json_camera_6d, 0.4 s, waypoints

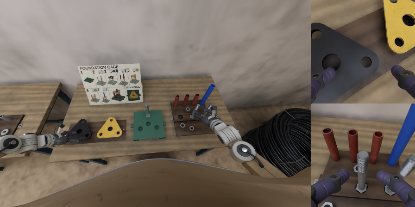R 272 45 694, -11 -37 92, 99 -11 8, 38, tips 0 -27 146, 0 27 147. L -469 197 709, 32 11 94, 90 28 -34, 80, tips 0 49 146, 0 -48 147. Base. Head -5 57. Camera 774, 0 -54 -84
{"right": {"position": [0.272, 0.045, 0.694], "rotation": [-0.073, -0.921, -0.382, 0.991, -0.110, 0.076], "gripper": 0.038, "thumb": [0.000, -0.027, 0.146], "index": [0.000, 0.027, 0.147]}, "left": {"position": [-0.469, 0.197, 0.709], "rotation": [0.297, -0.955, 0.009, 0.898, 0.276, -0.343], "gripper": 0.080, "thumb": [0.000, 0.049, 0.146], "index": [0.000, -0.048, 0.147]}, "base": [0.000, 0.000, 0.000], "head": [-0.088, 0.996]}

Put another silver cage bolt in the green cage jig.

{"right": {"position": [0.267, 0.032, 0.725], "rotation": [-0.074, -0.925, -0.373, 0.991, -0.110, 0.076], "gripper": 0.007, "thumb": [0.000, -0.017, 0.144], "index": [0.000, 0.011, 0.143]}, "left": {"position": [-0.470, 0.197, 0.710], "rotation": [0.297, -0.955, 0.009, 0.898, 0.276, -0.343], "gripper": 0.080, "thumb": [0.000, 0.049, 0.146], "index": [0.000, -0.048, 0.147]}, "base": [0.000, 0.000, 0.000], "head": [-0.089, 0.994]}
